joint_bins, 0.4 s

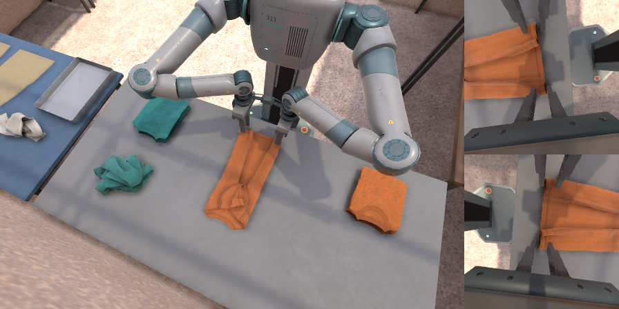R joints 80 25 -105 143 63 -86 32, 354 -69 38, 10 7 -99, 100 -3 9, 30. L joints 85 28 -110 144 61 -80 31, 357 90 38, 10 -7 -99, -99 -1 -10, 28. Torso joints 693. Base. Camera 863 145 979, -35 -21 -91, -39 92 -6

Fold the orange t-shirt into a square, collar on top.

128 128 128 128 128 128 128 60 128 128 128 129 127 128 128 56 128 128 128 128
